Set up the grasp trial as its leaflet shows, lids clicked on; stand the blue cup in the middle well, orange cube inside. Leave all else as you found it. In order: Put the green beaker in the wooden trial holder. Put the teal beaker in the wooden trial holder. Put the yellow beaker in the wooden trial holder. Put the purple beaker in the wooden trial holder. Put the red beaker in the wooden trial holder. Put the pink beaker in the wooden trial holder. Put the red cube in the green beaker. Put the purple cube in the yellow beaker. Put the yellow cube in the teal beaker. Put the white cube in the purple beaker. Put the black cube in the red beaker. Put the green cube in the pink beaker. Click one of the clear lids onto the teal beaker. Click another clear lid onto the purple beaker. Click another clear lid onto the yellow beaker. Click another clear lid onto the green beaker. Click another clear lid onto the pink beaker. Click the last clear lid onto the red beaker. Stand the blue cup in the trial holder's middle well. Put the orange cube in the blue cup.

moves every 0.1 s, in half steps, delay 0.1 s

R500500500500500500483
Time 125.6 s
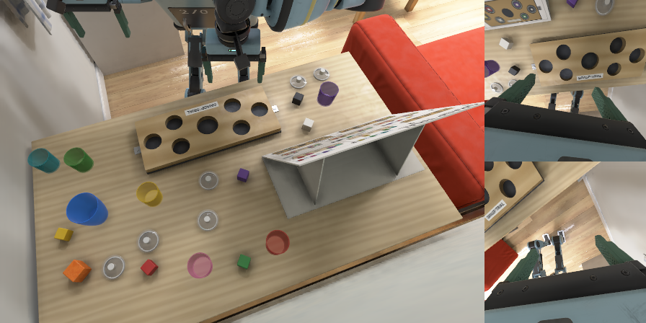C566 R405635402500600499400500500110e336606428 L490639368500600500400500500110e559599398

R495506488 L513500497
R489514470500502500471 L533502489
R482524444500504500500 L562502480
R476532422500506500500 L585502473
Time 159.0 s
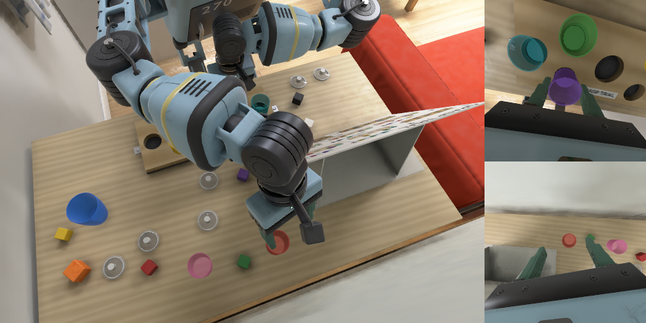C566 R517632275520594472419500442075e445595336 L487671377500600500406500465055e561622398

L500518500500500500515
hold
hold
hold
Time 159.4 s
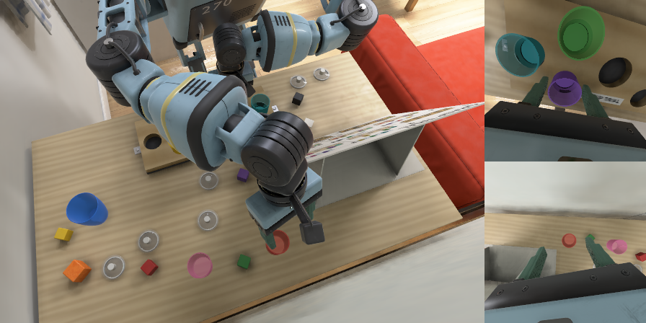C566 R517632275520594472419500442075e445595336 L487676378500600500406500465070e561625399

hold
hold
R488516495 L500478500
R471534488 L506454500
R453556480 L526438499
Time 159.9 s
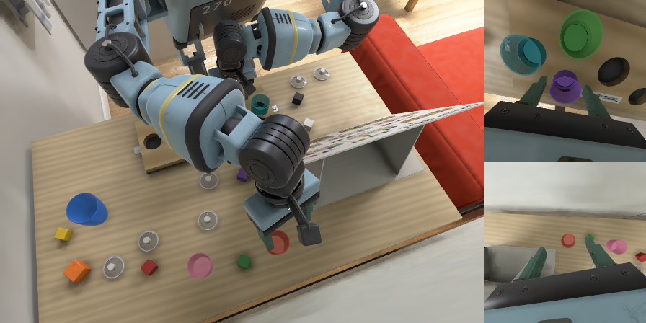C566 R516634275520594472419499442075e444596336 L487673378500600500406500465070e561624399

R445570477 L555434496
R464580484 L582444497
R496578496 L597458497500500500514
R531578510500502500500 L604470496
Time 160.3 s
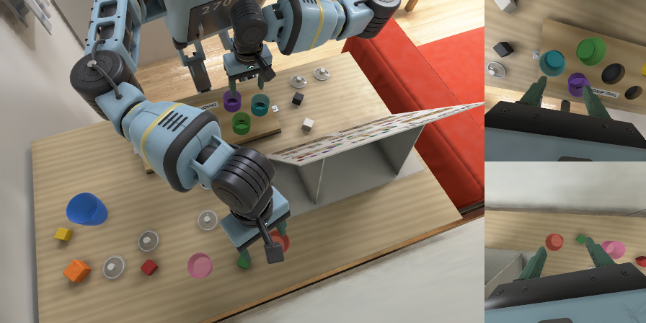C566 R507649271520594472419500442075e435604333 L501660377500600500406500465070e571617401

R551574519 L606476497500500500520e586460549
R550560517 L606480497e582458553
R535540512 L605480495501498499514e574476557
R517520507 L604482496e563490556
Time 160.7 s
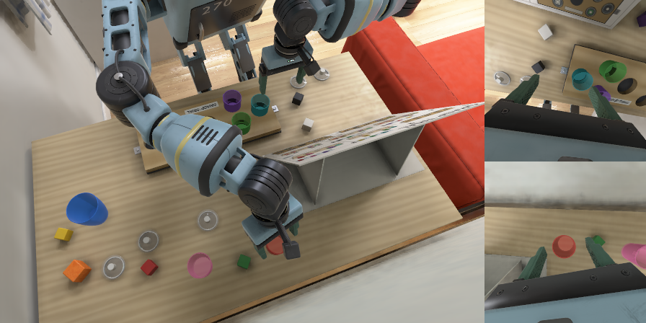C566 R516663274519594472418500443075e442611334 L524655376500600500406499465103e589610411

R505506503 L605482495500500500500e557490559
L606484497
L605484498
L604482496
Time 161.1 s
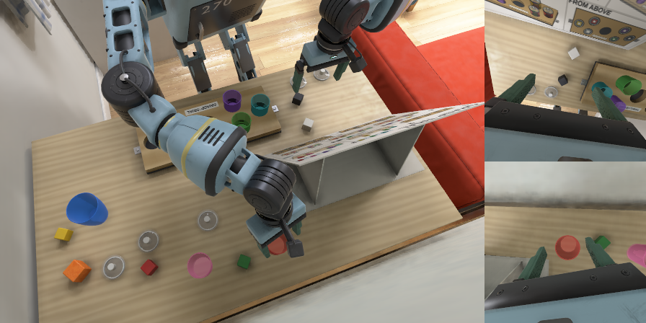C566 R518665275519594472418500443075e444612335 L547651375499600500406499465110e602608424

L605480495
L606482497
L606482497
L605482495
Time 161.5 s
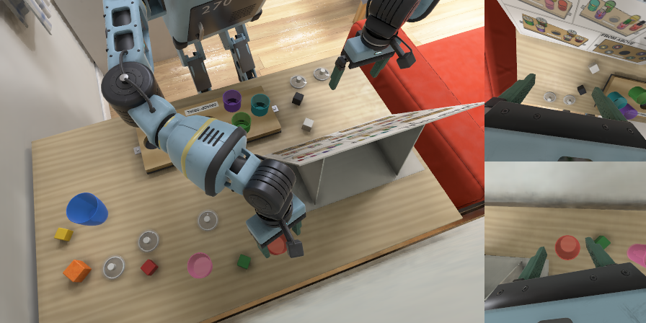C566 R518665274519594472418500443075e444612335 L570647374499600500406499465110e610607436

L605482495
L605482495
L601484496
L581486498
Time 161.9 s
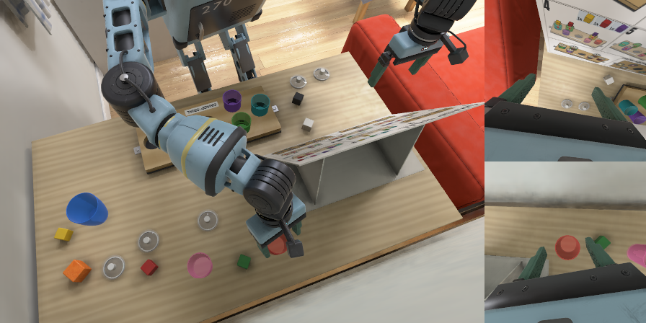C566 R518665274519594472418500443075e444612335 L593643373499600500406499465110e614606444

L554490498499500499500
L528494499
hold
hold
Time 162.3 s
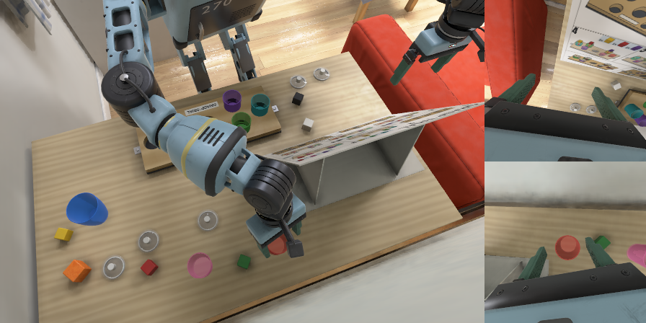C566 R518665274519594472418500443075e444612335 L603641373500600500406500465110e615605447

hold
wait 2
L499500499
hold
hold
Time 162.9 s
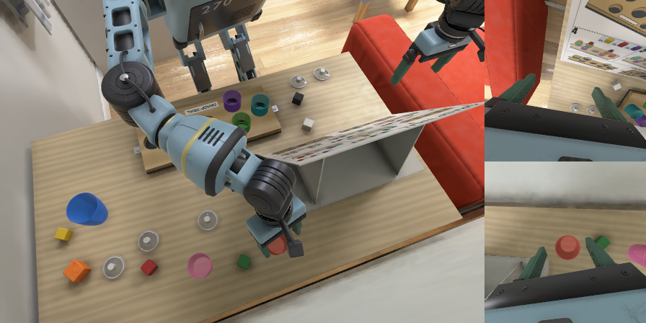C566 R518665274519594472418500443075e444612335 L602641373500600500406500465110e615605447

hold
R499514501
R497528503
R496538501
R499540501
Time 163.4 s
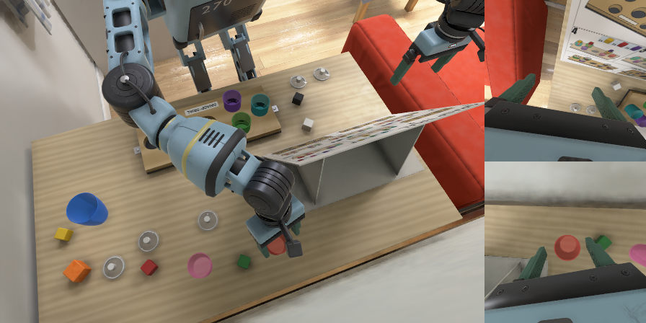C566 R517668275519594472418500443075e443613335 L602641373500600500406500465110e615605447

R500536500
R500528500500500500460
R499518501500500500460
R500508500500500500460
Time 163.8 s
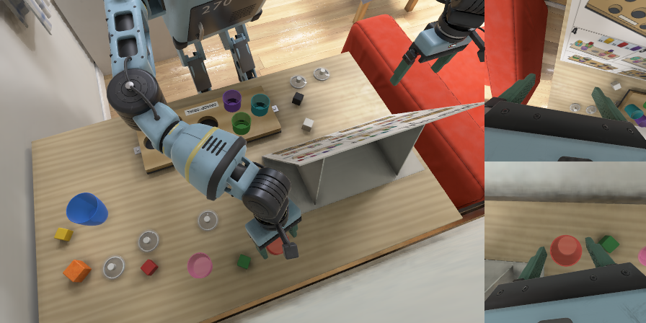C566 R517675275519594472418500443074e444617335 L602641373500600500406500465110e615605447

R500502500500500500460
R500502500500500500490
R500498500500500500490
R499494499500500500490
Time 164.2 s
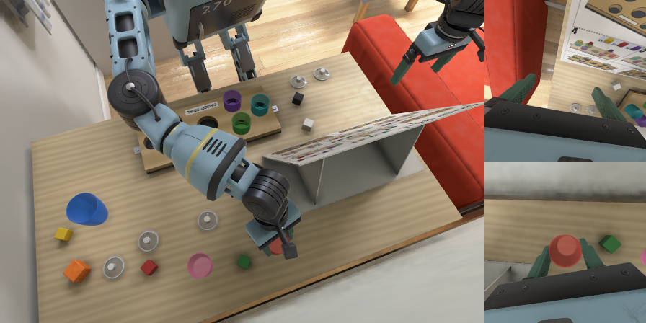C566 R517676275520594472418500443054e444617335 L602641373500600500406500465110e615605447

R490478501500508500500
R476462503500516500500
R451460508500526500500
R430470511500532500500
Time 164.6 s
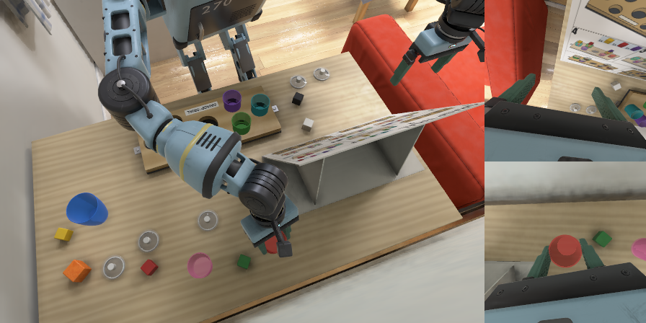C566 R513671275517594470414500449054e441615334 L603641373500600500406500465110e615605447

R417478512500536500500
R414486515503538500500
R415492516503538500500
R415494516500536500500
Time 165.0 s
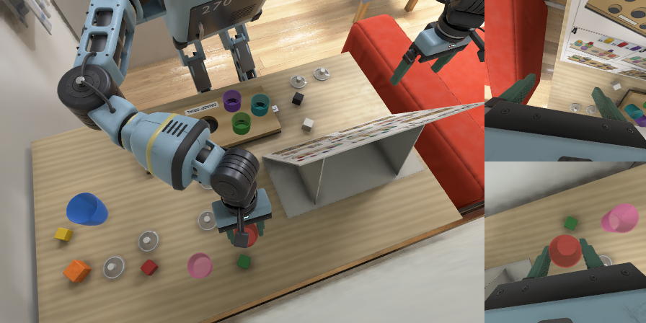C566 R496667278509594467403500475054e425612333 L602641373500600500406500465110e615605447

R414496517500536500500
R414498520501538501500
R416500529501538501500
R420500536501536501500
